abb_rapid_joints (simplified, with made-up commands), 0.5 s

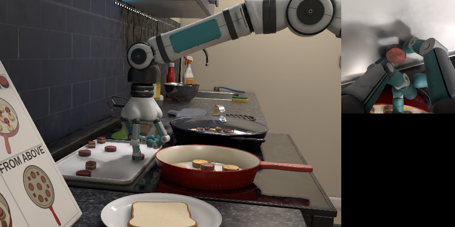R joints 5 70 41 0 69 160, 796 -58 21, 0 0 -100, -97 -26 0, 39, tips 0 28 100, 23 -7 147, 16 22 108, -16 22 108, -22 -7 147. Torso joints 751. Base. Camera 562 963 282, 15 -98 -15, -99 -16 4
MoveAbsJ [4.7,70.3,41.1,0.3,68.6,160.1], v10, fine, tool0;
g_MoveTo 39.1;
Set_thumb [0.0,28.2,100.2];
Set_index [22.6,-6.8,147.2];
Set_middle [16.1,22.0,108.1];
Set_ring [-16.0,22.0,108.1];
Set_little [-22.5,-6.7,147.2];
Set_torso [751.0];
Set_base [0.0,0.0,0.0];

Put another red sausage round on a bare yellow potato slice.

g_MoveTo 39.0;
Set_thumb [0.0,28.1,100.3];
Set_index [12.9,-5.0,143.1];
Set_little [-14.0,-6.3,143.7];
